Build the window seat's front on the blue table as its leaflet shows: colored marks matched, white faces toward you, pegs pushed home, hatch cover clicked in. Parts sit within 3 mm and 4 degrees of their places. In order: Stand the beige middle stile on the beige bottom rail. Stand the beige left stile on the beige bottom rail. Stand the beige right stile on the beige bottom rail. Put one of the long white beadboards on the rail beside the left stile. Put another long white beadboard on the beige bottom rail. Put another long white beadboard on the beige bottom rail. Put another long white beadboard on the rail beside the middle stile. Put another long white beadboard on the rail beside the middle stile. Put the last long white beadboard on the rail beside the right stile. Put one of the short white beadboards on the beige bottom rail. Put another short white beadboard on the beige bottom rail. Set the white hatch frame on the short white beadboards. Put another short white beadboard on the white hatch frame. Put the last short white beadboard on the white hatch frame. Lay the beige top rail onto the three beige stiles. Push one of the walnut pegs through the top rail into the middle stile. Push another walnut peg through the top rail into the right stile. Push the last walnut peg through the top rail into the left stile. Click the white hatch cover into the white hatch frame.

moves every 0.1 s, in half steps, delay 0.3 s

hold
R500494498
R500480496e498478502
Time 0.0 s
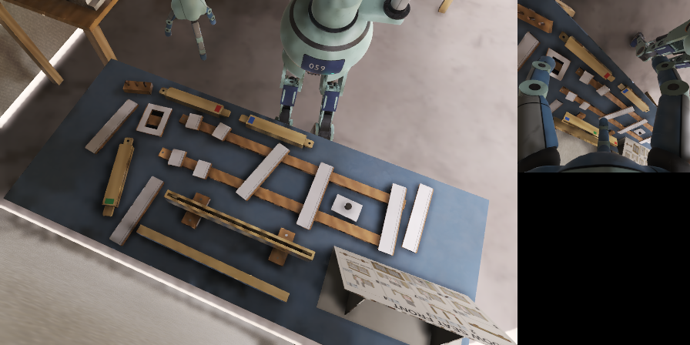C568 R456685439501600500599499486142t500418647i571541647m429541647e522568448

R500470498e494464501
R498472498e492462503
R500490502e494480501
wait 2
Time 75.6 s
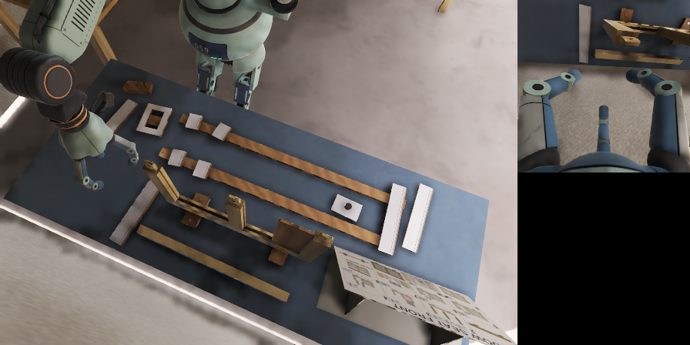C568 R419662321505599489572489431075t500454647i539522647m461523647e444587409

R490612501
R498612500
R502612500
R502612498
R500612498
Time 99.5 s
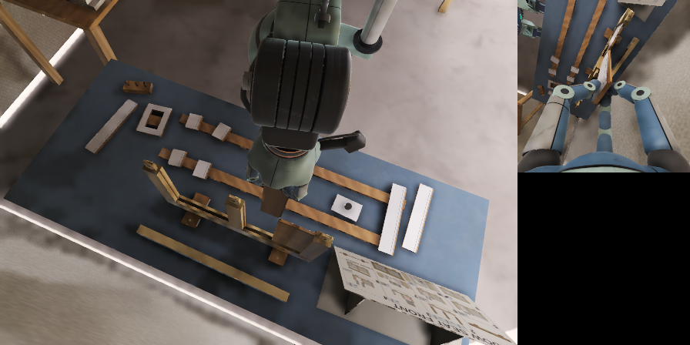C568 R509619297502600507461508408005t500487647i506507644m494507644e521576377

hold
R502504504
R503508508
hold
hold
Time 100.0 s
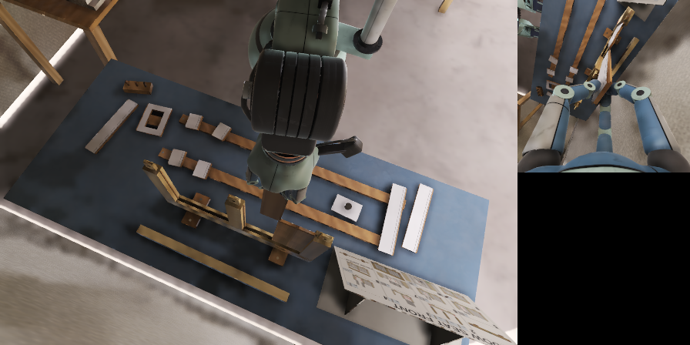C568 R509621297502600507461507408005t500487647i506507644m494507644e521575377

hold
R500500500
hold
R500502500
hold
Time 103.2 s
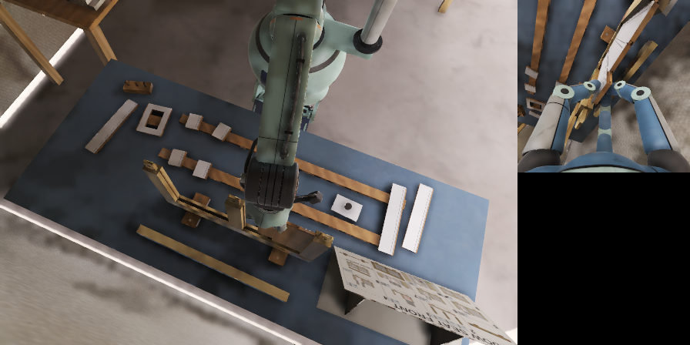C568 R509678298504600507461509408005t500487647i506507644m494507644e519580372

hold
hold
hold
hold
hold
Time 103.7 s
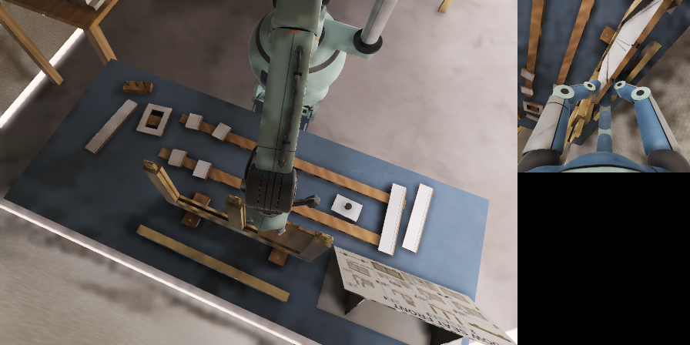C568 R509683299504600507461508408005t500487647i506507644m494507644e518582371

R498500498
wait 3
Rt500507497i495496497m505495497
Rt500501500i499500500m501500500
Rt500498500i502501500m498501500
Rt500498500i502501500m498501500
Rt500499499
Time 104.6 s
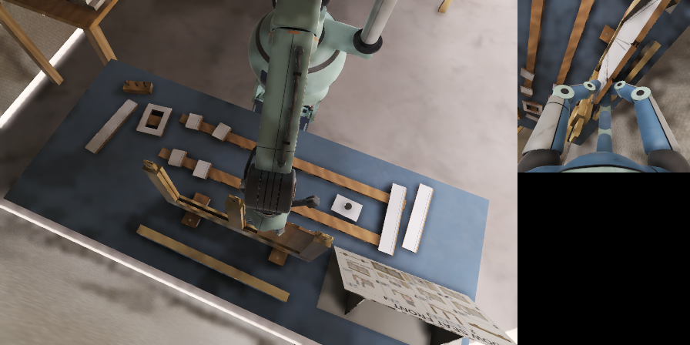C568 R509683298504600507461508408005t500487647i506507644m494507644e518582371

hold
hold
hold
R500474500t500494500i505502500m494503500
R500446500t500482500i518508502m482509502
R502422502t500472500i529514502m471514502
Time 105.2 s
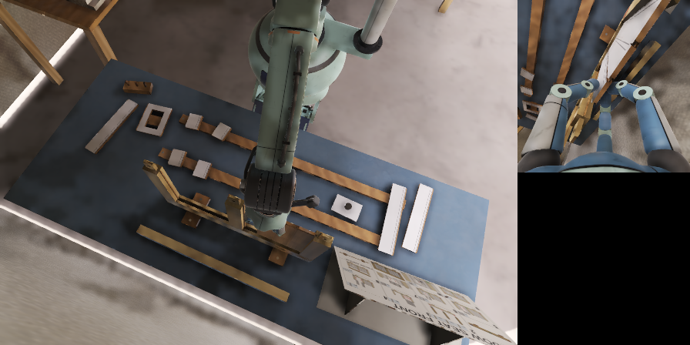C568 R509683298504600507461508408010t500484647i508508644m492508644e518582371

R500404502m475512502
R496392504502498500500i517508501
R487400513502494498500m493503500
R460442540504484496500m497501500
R431492569509474493500i501501500
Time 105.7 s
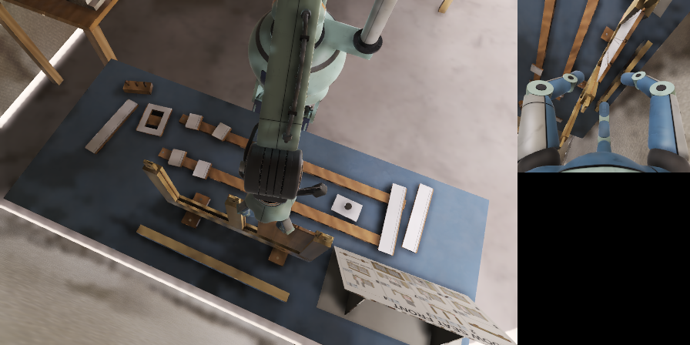C568 R509663298504600507461508408066t500457647i534520646m466521647e519577376

R417530584509470491500
R415550584509470491500
R415560584507472489500
R415560584505472488500
R415558586501474490500
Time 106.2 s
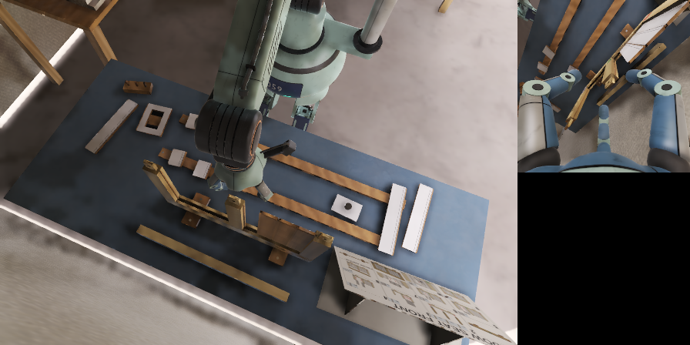C568 R493657314508599513481514403074t500455647i539522647m462522647e514570384

R415558586499476490500
R417558584499476490500
R417558582497476490500
R415560586495476489500
R415560588493478491500
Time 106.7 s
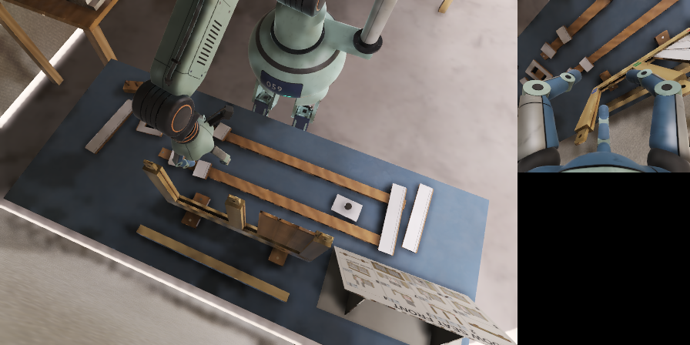C568 R470674338516597518507517402074t500455647i539523647m462522647e502570390

R415558586493478493500
R417556584490478495500
R417558584490478497500
R415560588488476499500
R417558586488476501500
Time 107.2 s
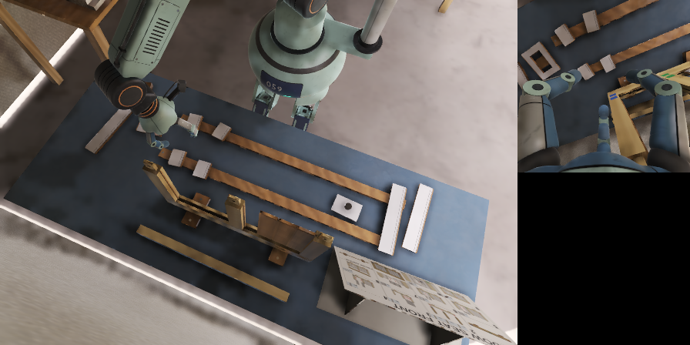C568 R447690361522596515530508405074t500455647i539523647m462522647e487575395

R417558586488476503500
R417558586487474505500
R417556584487472507500
R417556584489472509500
R415558586489470511500
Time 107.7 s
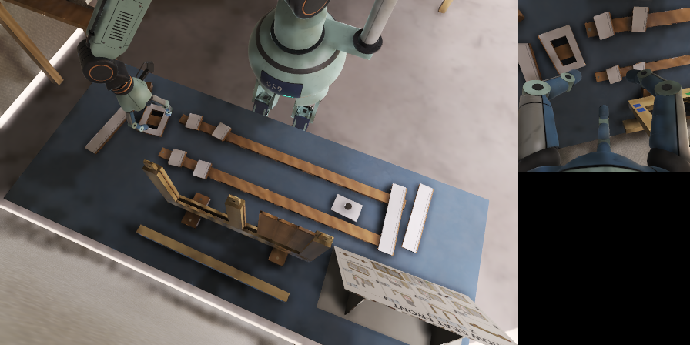C568 R423706385521597508551496414074t500455647i539523647m462522647e469584403

R415560586491470513500
R415558584492468515500
R412558576492466517500
R412554555494468518500
R420540500497476514500
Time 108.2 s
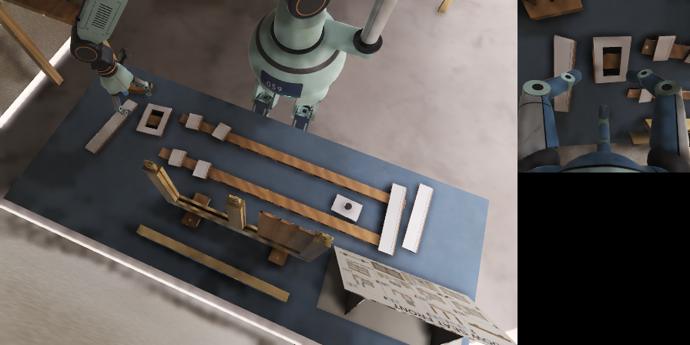C568 R400723408513599502573492432074t500455647i539523647m462522647e454597415

R432522441499486508500
R447516412
R462518418
R479526450
R494532481
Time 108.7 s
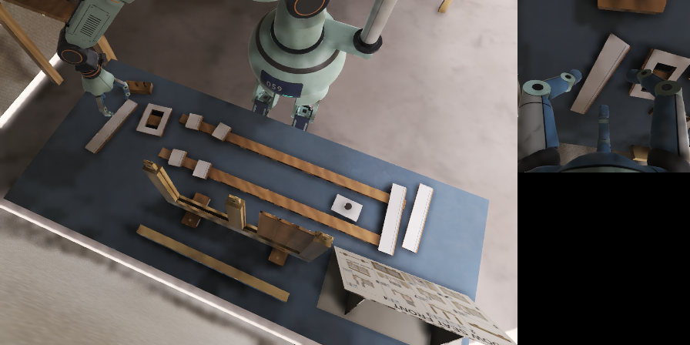C568 R379733409503600499587497450074t500455647i539523647m462522647e444614421

R500522496
hold
R500500500500500502500
hold
hold
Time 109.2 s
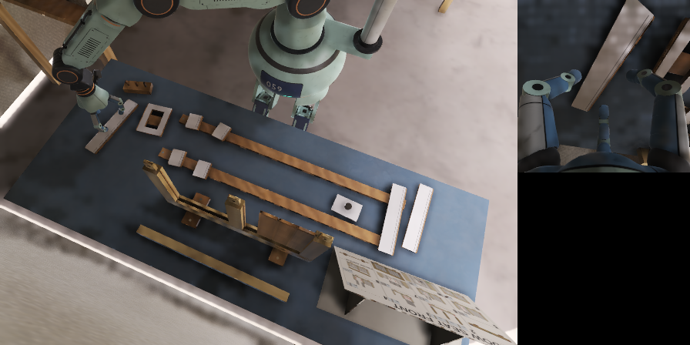C568 R375740400503600500586498450074t500455647i539523647m462522647e443626415

R502516496
R507534495498500498500
R507544495
R506548497
R504540498
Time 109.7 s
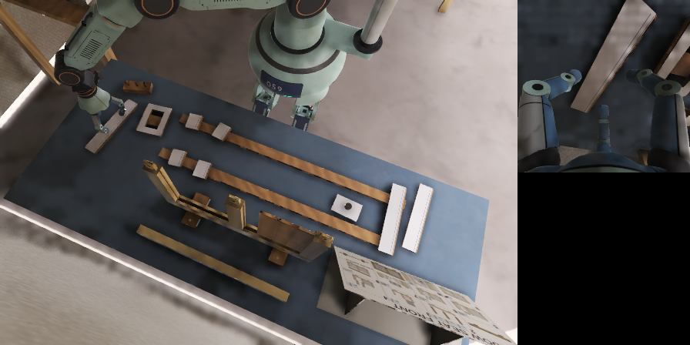C568 R376742400502600499587498450074t500455647i539523647m462522647e443627415

R502528500
R500514500
hold
hold
Rt500512500i490494500m510494500
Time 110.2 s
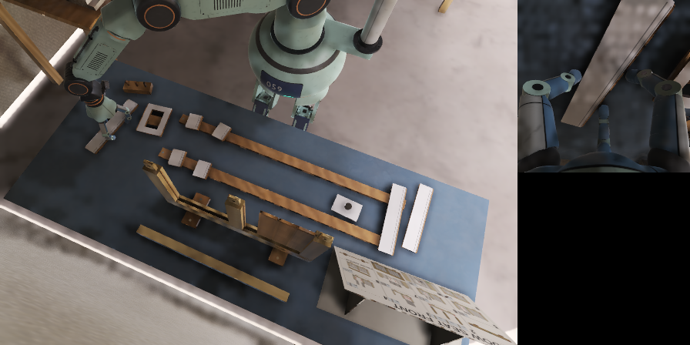C568 R377752399503600499586497450074t500455646i539523647m462522647e442635414

hold
Rt500512500i490494500m510494500
Rt500499500i490493500m510494500
Rt500506498i495496498m505495498
Rt500512497i490492496m510492496
Rt500518495i487490493m513490493
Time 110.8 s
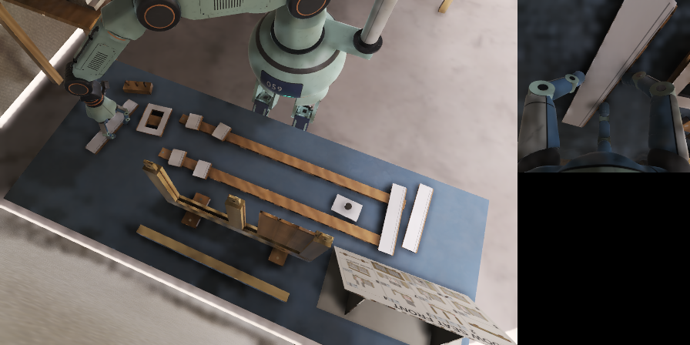C568 R377752399503600499586497450060t500460647i531520647m469519647e442635414

Ri488491495
Rt500518495i488490495m512489495
hold
R500502500t500517496
hold
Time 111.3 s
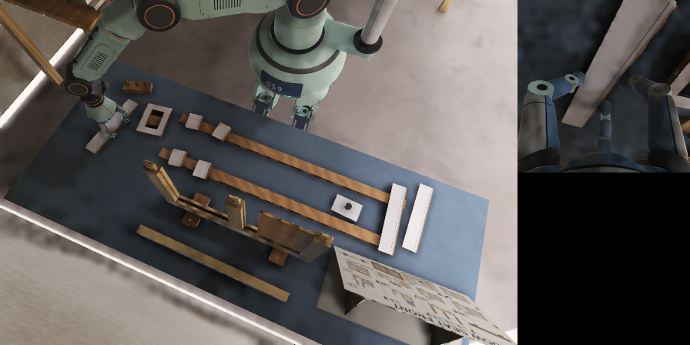C568 R377752399503600499586497450051t500461647i524519645m476519645e442635414

hold
R500480500
R500454500
R500432500
R500428500
R500438500
R500458500
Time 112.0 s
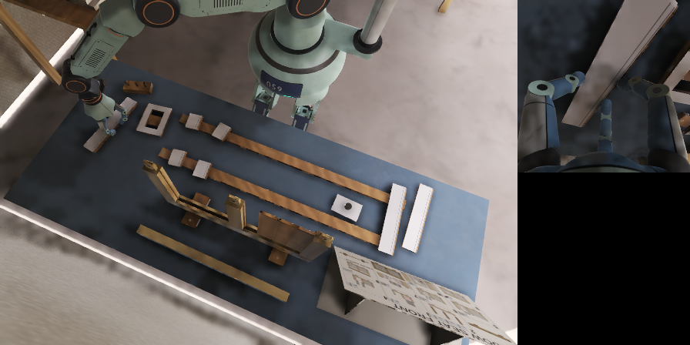C568 R377747399503600499586497450050t500461647i523519645m477519645e442631414

R500478500
hold
hold
hold
B500503500
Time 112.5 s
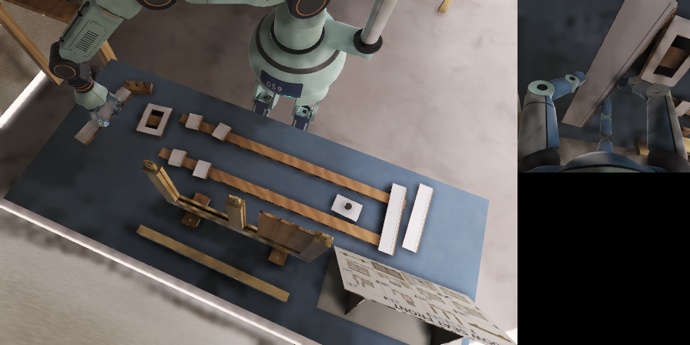C568 R377733399503600499586497450050t500461647i523519645m477519645e444620415

B500509500
B500516500
B500523500
B500527499
B501531499
B501533500
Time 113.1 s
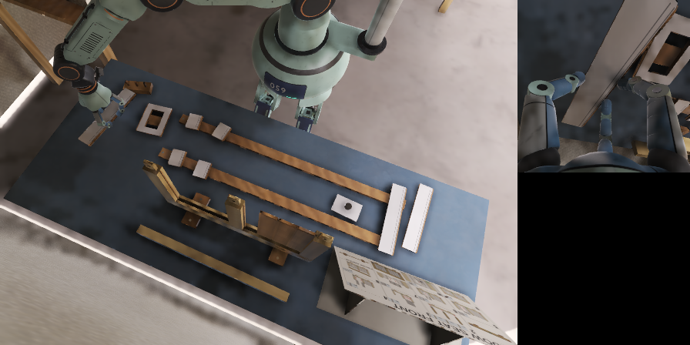C568 R381734397503600499586497450050t500461647i523519645m477519645e448620413

B500534500
B500533500
B500531499
B500528499
B500524500
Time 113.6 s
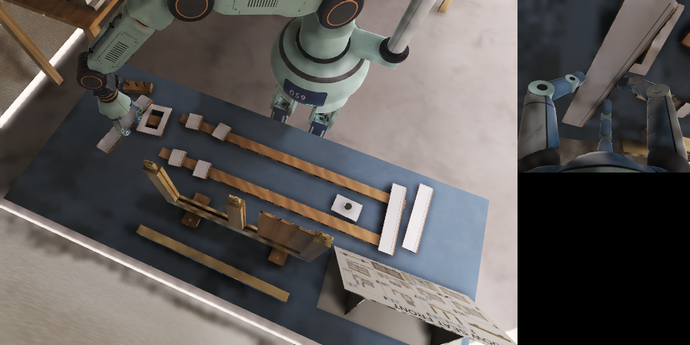C568 R398733390503600499586497450050t500461647i523519645m477519645e463620407

B501518500
B501512500
B500506500
hold
hold
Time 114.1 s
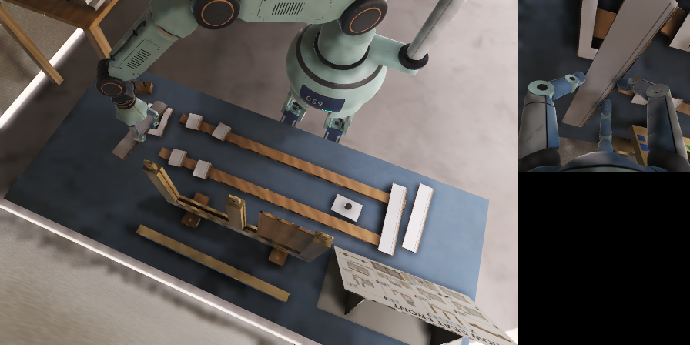C568 R410733385503600499586497450050t500461647i523519645m477519645e477620401

hold
hold
hold
hold
R500474500
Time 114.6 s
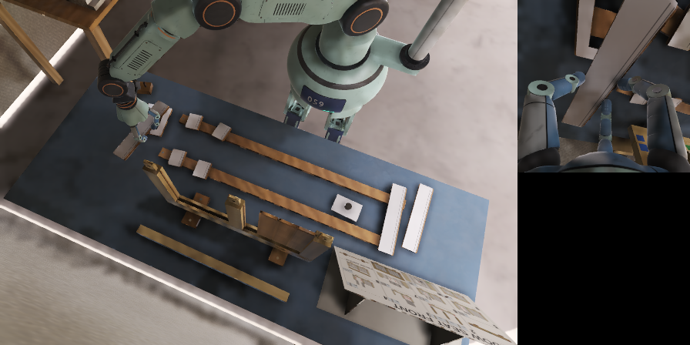C568 R410734385503600499586497450050t500461647i523519645m477519645e478620401

R500446500
R504418498
R508402497502498504500
R521410488507494515500
R540432478510490523500
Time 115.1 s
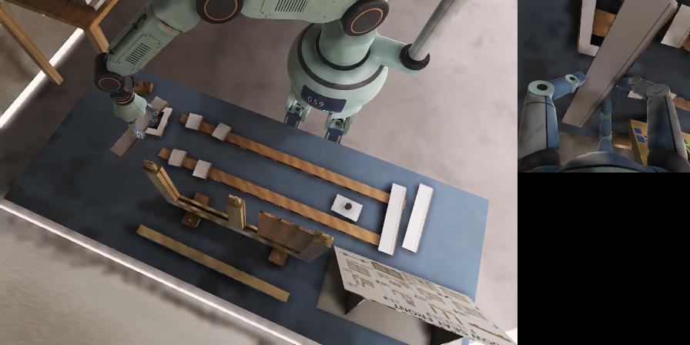C568 R411726385503600499586497450050t500461647i523519645m477519645e479616401

R553458471509484529500
R558478468505480535500
R562488466496478536500
R568490465488478537500
R572492465480480536500
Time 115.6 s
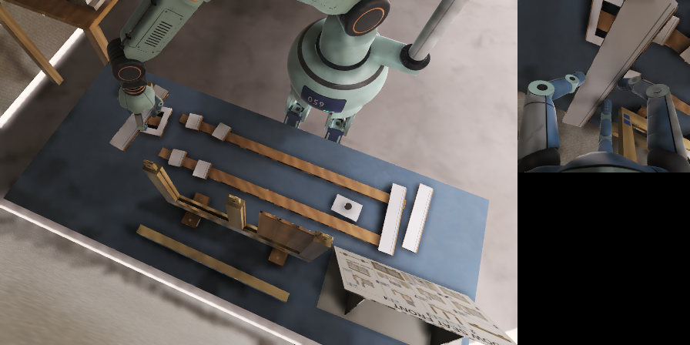C568 R420707380482598503589518459049t500461647i522519645m477519645e493591397

R570492467475482534500
R570492465469482531500
R568492465467482527500
R566492466464482522500
R566494466458480520500
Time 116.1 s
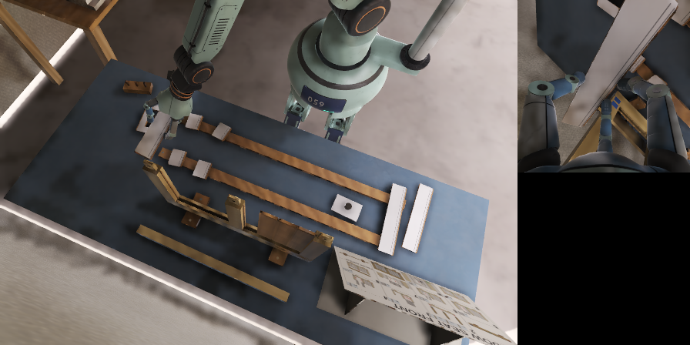C568 R437704371451585481585542470049t500461647i522519645m478519645e508576395

R566496466450480513500
R564494466445482507500
R563496468440484500500
R560496468436484494500
R556498467435484489500
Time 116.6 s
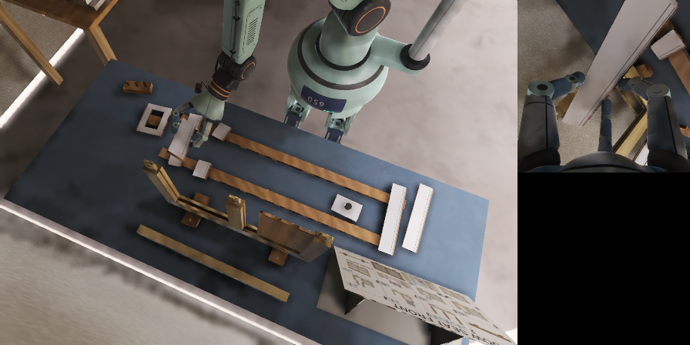C568 R456701360445560443583545466049t500461647i522519645m478519645e507576395

R552498465435484487500
R539500452435484487500
R523500434441486488500
R499502413461490492500
R476504403480494496500
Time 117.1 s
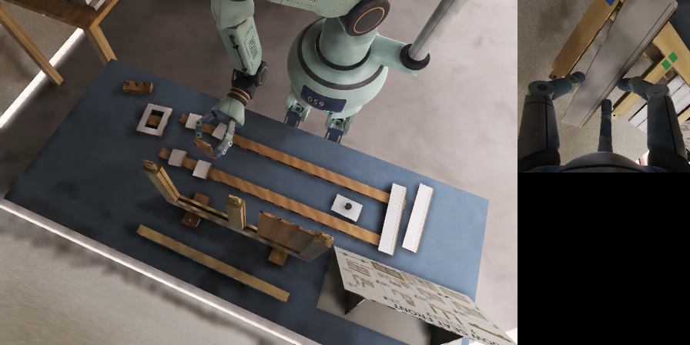C568 R473698349458521412590515460049t500461647i522519645m478519645e491596394

R467514408
R467524424
R475530445
R485530468
R491520487
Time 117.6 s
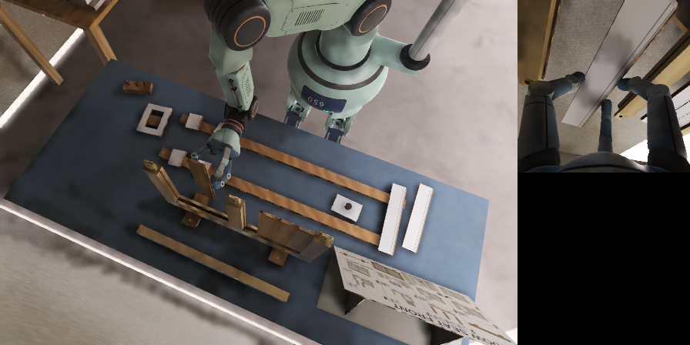C568 R470699326465500406594500465049t500461647i522519645m478519645e491612379

R496508498
hold
hold
hold
hold
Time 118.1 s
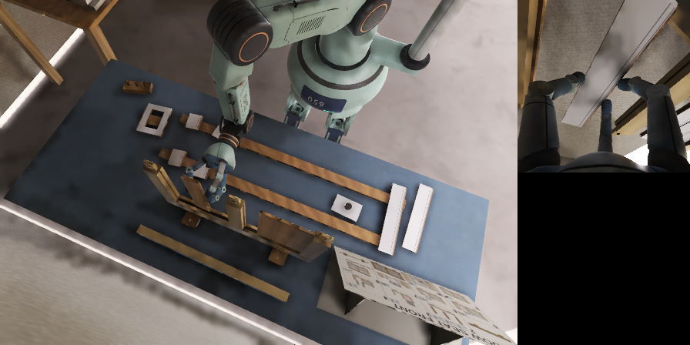C568 R467704320464500407593500464049t500461647i522519645m478519645e492617374

R500514500500498500500
R500528500500496502500
R500528500
R500524500
hold
R502504500
hold
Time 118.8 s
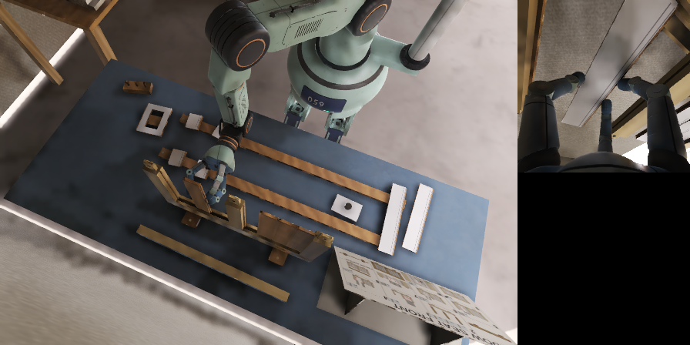C568 R467708320466500406594501466049t500461647i522519645m478519645e491621374

R500500500
Rt500495500i505503500m495503500
Rt500488501i506503501m494504501
Rt500487501i506503501
Rt500489500i508503501m492503501
Rt500498499i509502501m492501501
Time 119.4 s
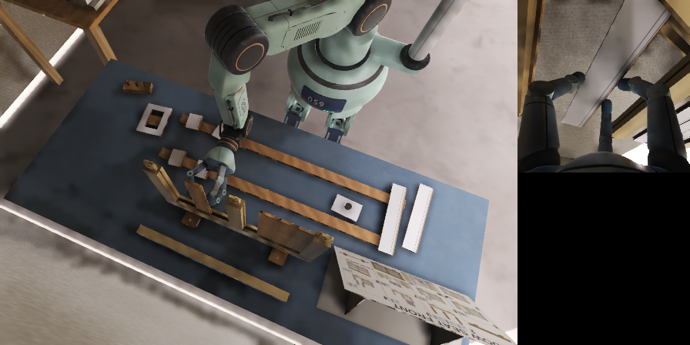C568 R467710320466500406594501466050t500461647i522519645m478519645e491623374

Rt500502499i510501501m491501501
Ri509501501m491501501
Rt500502500i508502500m492502500
Rm494502500
hold
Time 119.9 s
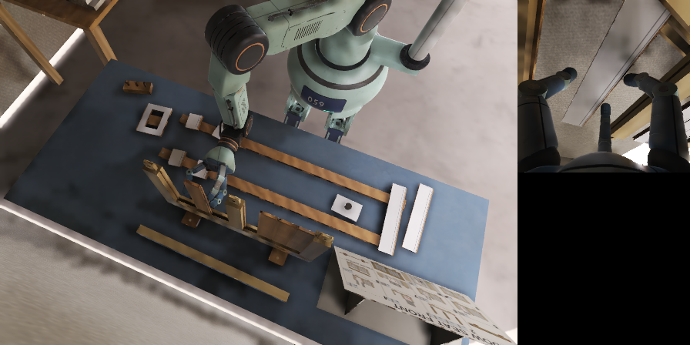C568 R467710320466500406594501466072t500449647i534523646m466523647e491623374

Rm498500500
Ri501500500
hold
R502500502
R505500515
R509500529
R514500542
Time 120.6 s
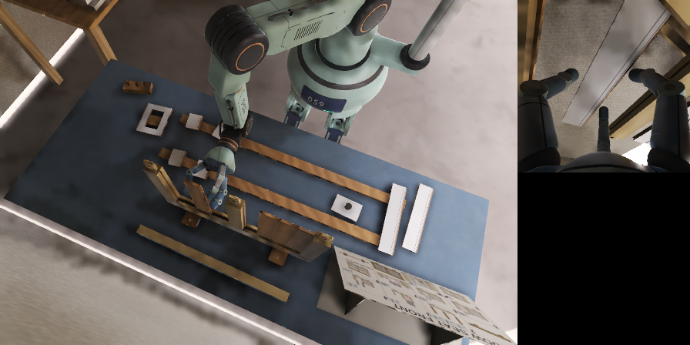C568 R467710320466500406594501466082t500451647i542525646m458524647e491623374

R517500546
R514500540
R511502529
hold
R502500504
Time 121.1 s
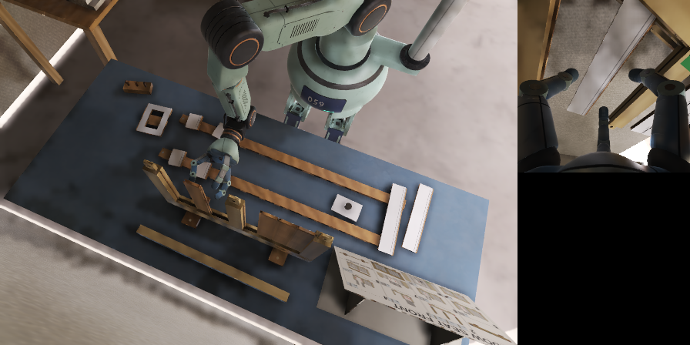C568 R470710328465500406594501465082t500451647i542525646m458524647e488623378

hold
R500500500
R500498500t500506500i495497500m505497500
R500478500t500512500i490494500m510494500
R500454500502500498500t500512500i490494500m511494500
R500436500511502491500t500512500i490494500m511494500
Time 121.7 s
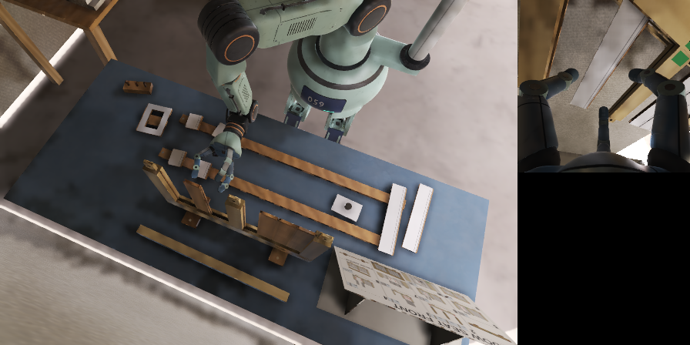C568 R472710332466500406594500466082t500451647i542525646m458524647e486624380

R500430500520506480500t500512500i490494500m511494500
R500440500531514469500t500512500i490494500m511494500
R500456500538520462500t500505500i491495500m505497500
R502464500536526459500t500505500i496498500m505497500
R500464500530530459500t500501500i499500500m502499499
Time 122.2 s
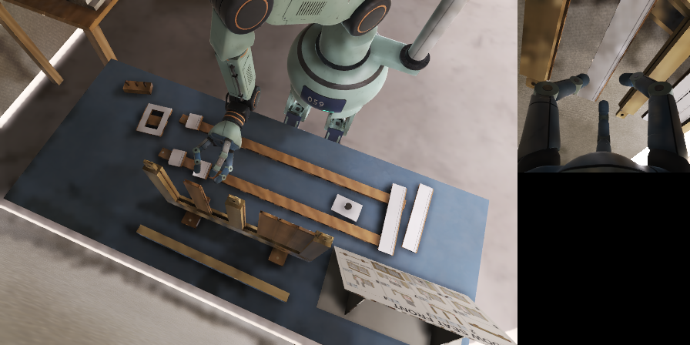C568 R471696332463514408592495462047t500470647i528516646m473516647e492605382

R500466500526534458500t500508497i493496497m510494496
R500466502522540458500t500501500i499499500m502499500
R500466500518544458500t500506498i492495497m508495497
R500468500516544459500t500498501i502501501m496502501
R498468500518538464500t500498501m497502501
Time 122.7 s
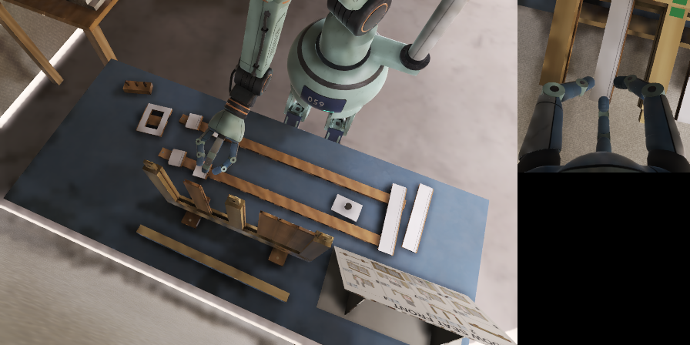C568 R471688333454555430572477435028t500478645i520512645m482510645e519572387

R498468500523532466500m495503502
R498468500531520473500
R498468500535514475500
R496470500529522471500
R496470500522536466500
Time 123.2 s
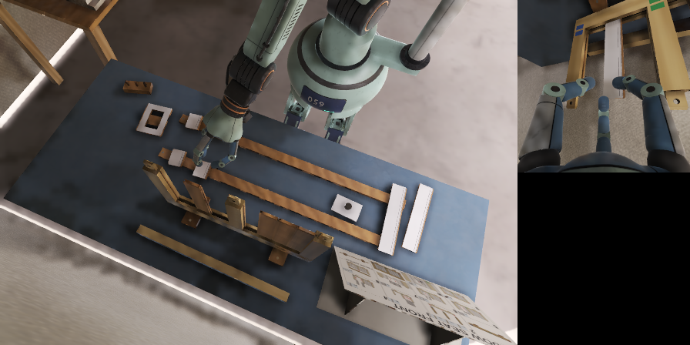C568 R471679334457581459535473410031t500477647i520512646m480511646e537560394

R496474500516546463500
R494478501512552463500
R492480497510552463500
R487484487510550465500
R478486460509540471500
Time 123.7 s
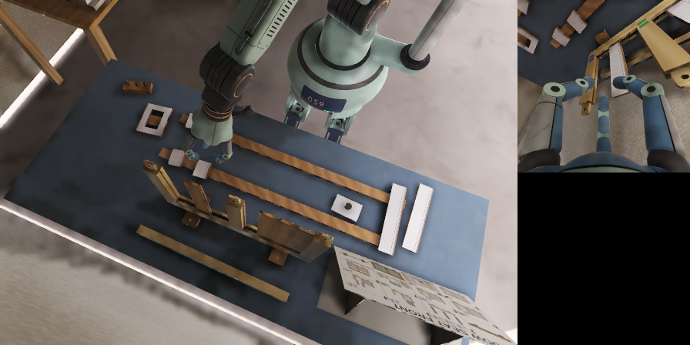C568 R471671335477597488499488401032t500476647i521512646m480512647e537560393

R468492435506526481500
R467506424503512490500
R471518431
R482528458
R493532487
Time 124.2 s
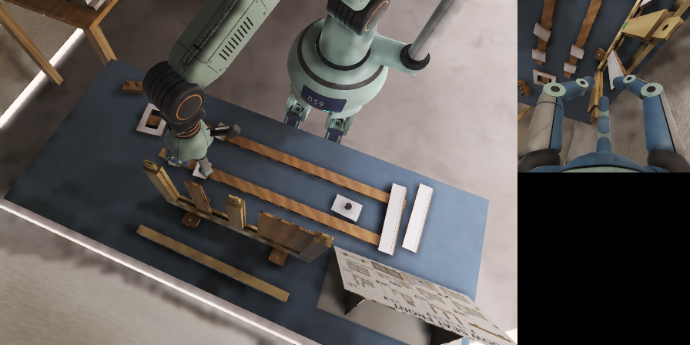C568 R466667325500600500462500408032t500476647i521512646m480512647e526570383

R498520500
hold
R500502500
hold
hold
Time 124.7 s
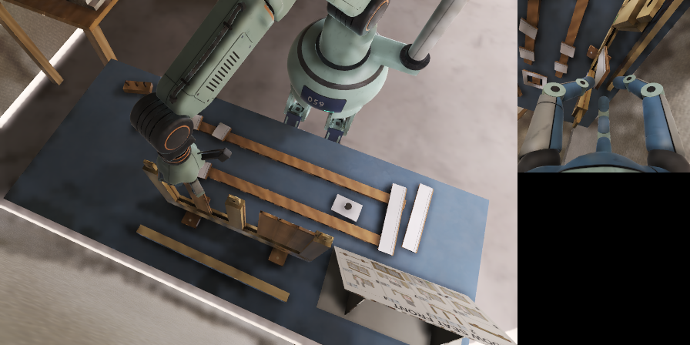C568 R463673317500600501462501408032t500476647i521512646m480512647e520579375

hold
R500522500500502500500
R498544500
R498546500
R498538500
R500520500
